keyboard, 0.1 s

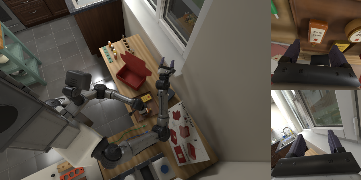R 198 883 624, 24 -25 94, 96 23 -18, 60. L 34 1247 390, 27 96 10, -34 0 94, 78. Base. Camera 1333, -3 91 42, 100 3 0

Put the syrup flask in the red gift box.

L> d2 f13 x5
